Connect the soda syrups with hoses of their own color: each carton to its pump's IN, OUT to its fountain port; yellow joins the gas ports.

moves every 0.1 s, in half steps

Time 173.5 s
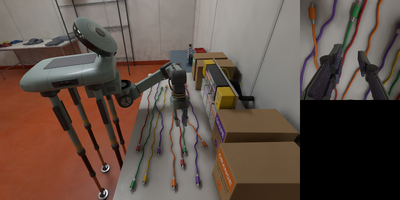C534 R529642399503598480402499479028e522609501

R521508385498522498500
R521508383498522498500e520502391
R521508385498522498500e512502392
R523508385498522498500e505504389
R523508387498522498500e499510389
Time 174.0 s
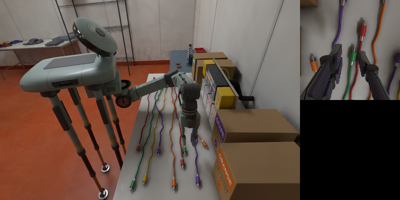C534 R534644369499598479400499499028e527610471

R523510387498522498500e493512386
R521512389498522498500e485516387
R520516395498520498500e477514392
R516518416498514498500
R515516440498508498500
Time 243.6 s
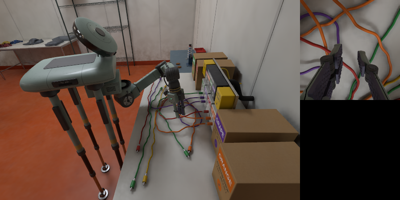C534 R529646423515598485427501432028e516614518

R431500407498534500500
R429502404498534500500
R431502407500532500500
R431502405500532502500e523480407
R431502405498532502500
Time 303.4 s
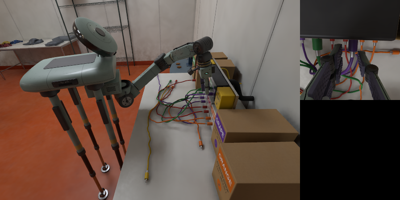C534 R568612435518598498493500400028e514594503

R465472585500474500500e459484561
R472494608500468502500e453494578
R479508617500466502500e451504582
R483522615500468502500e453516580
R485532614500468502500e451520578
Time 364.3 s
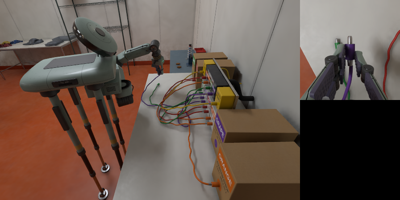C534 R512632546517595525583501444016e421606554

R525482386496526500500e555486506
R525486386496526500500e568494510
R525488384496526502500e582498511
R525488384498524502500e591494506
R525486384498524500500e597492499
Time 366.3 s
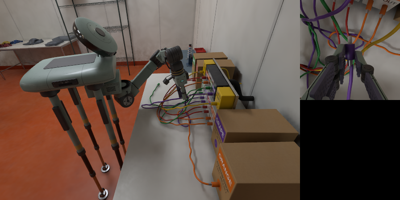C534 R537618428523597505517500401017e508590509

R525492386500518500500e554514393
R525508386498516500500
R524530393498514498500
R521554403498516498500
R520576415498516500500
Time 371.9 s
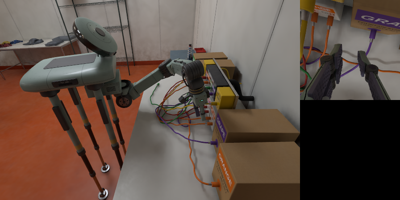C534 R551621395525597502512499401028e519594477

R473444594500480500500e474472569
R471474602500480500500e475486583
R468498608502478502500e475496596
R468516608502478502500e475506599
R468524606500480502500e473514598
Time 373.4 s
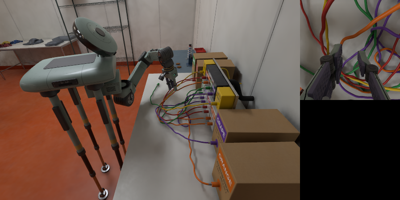C534 R527629476520597515562499421028e480601545

R468526606502480500500e389516553
R468526608502480500500e386518545
R468526606500480502500e381510534
R468526604500480502500e384512525
R468526606502480500500e385508511
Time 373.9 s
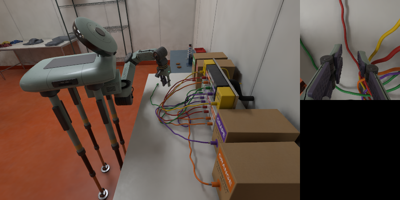C534 R519636504516597518575500434028e450605556

R470526606502480500500e388510505
R470524604500480500500e406524505
R470524606500478500500e411518496
R468526608500478502500e412506488
R466526607502480502500e422512489
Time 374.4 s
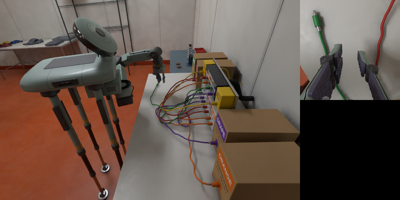C534 R511643532512597520586500449028e425609556

R469526602502480500500e439526495
R473528594502482500500e451528496
R477526577502486500500e458510489
R482522554502492500500e464492484
R491512529502496500500e478484486
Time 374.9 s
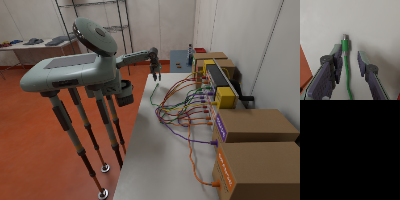C534 R504650553510597522592500461028e412613553

hold
hold
hold
R498518500500498500500
R494538501500496500500
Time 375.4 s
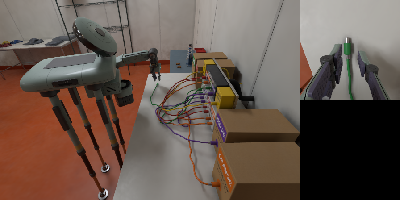C534 R504651555509597523592500462028e411612553

R492554501500494500500
R494556499500494500500
R496548498e492518503
R498532498e494510501
R500516498e496504500
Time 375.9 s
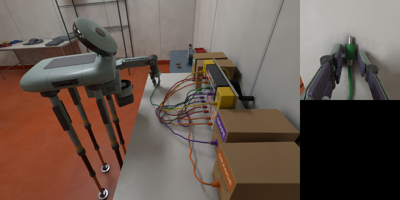C534 R502663554508597523594500465028e409617553

R500506500
hold
R500502500500500500472
hold
hold
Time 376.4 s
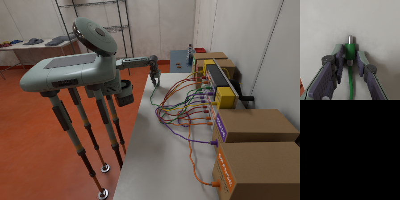C534 R502664554508597523594501465021e409617553

hold
hold
hold
hold
hold
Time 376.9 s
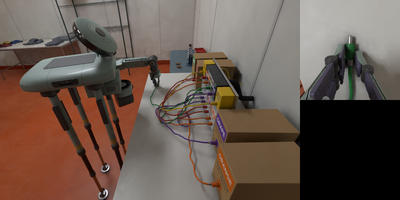C534 R502664554508597523594500465017e409618553

hold
hold
R500498502
R502478502500504500500
R502456502500512500500
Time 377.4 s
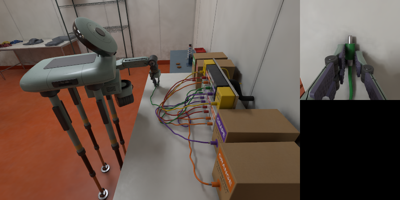C534 R502662555509597523593500464016e409617553

R508440503500522500500
R515434508500530500500e508486499
R524432513500536500500e518486502
R530432517500540500500e525488505
R537438520500538500500e535490510
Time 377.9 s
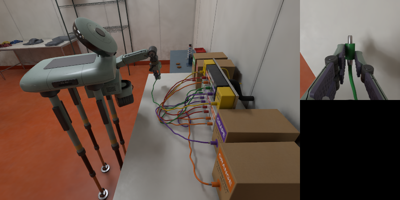C534 R507646557515597520581500441016e412614554

R543440523500538500500e544488511
R551446526500538500500e552488512
R558456530502538500500
R568470532502538500500
R575484538502538498500
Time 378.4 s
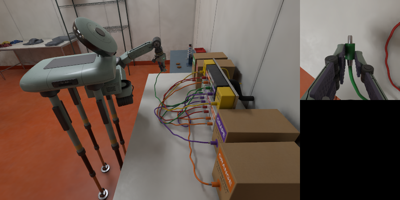C534 R520633564520597513556500417016e426612557

R579500539500538498500e570508512
R581510543500538498500e572510510
R583522543502538500500e576516509
R585532543502538500500e577522507
R588540544502538498500e579522503
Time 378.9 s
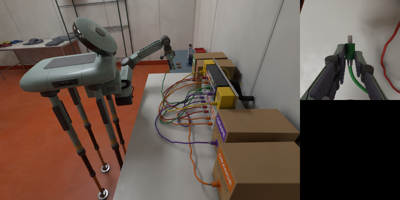C534 R541636574523597505525499403016e446615560

R590544546502536498500
R590546546502534498500
R592546544502532498500
R591544538504526498500
R586540532504520500500
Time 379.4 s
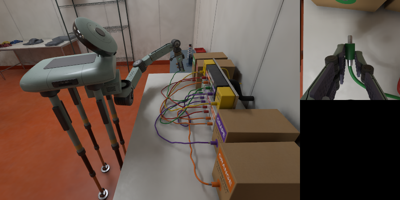C534 R564648585524597498496499400016e471621557

R573530518504512500500
R555520508502506498500
R529510503502502498500
R510504501
R502500500
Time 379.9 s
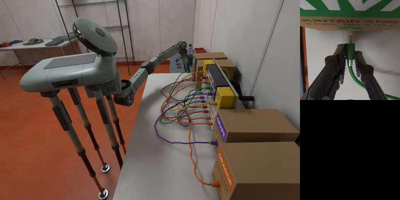C534 R576653588525597497490500400016e485623551

hold
hold
R506500499502502500500
R514500500
R524500497
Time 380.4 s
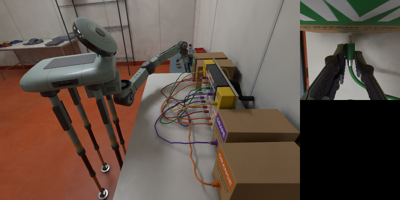C534 R578652587525597498489500401016e486622550

R528500497500500498500
R528500495500500496500
R525500493499502494500e513494490
R527500491501502492500
R533500490501500490500
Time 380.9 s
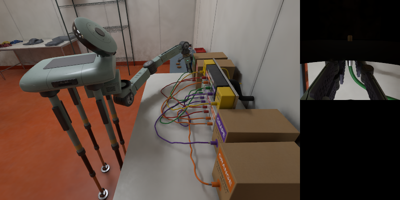C534 R582653587526597498490500401016e491621547

R533500490
R529500491499502492500
hold
R527500491
R517498494502502496500
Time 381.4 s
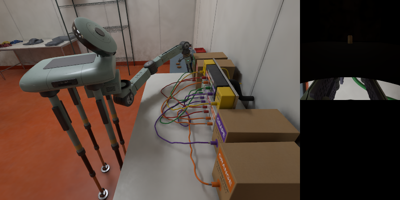C534 R582653587526597497490500400016e492621546

R510498499500502498500
R506498499500502500500
R504498500
hold
hold
R500500500500500500500
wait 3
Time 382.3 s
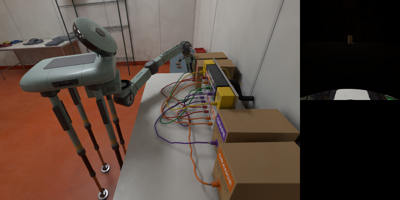C534 R582653587524597498490500401016e493621545

R500500500500500500511
hold
R500500502500500498500
hold
R500500500
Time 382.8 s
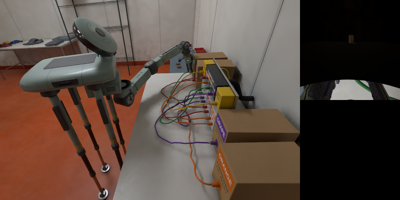C534 R582653587525597498490500401028e492621546

hold
R500498500
R488484499
R476464499500500502500
R457444495500500504500
R446430484500502504540
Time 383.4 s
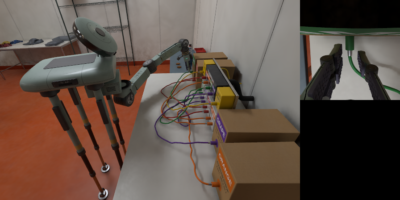C534 R578646587524597498490500401028e489618547

R437422475500500502540
R434420465500500502540e438464521
R433422459498502504535e437458511
R433426459e445462508
R433426457
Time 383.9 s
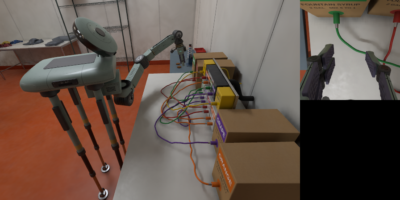C534 R561627578522598498489501401061e473609552

R433424457498500502500
R433426459498500504500
R435432463
R440450473e462472498
R450468484500502502500e464482500
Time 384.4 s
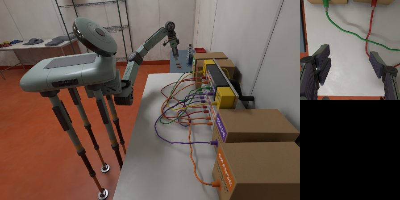C534 R545609569521598498489500401070e461602552

R467486494e476490501
hold
R500500500
hold
hold
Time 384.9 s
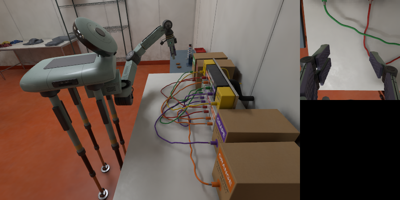C534 R541607568520598498488500401070e458601552

hold
hold
R502500498
hold
hold
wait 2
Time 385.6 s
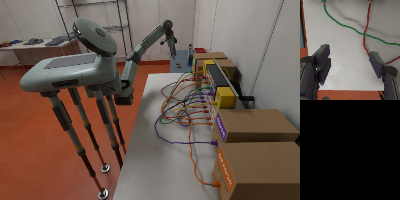C534 R541607568520598498488500401070e458601552

hold
hold
hold
hold
hold
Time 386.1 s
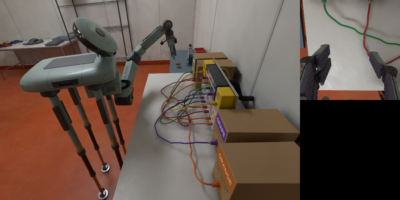C534 R541607568520598498488500401070e458601552

done
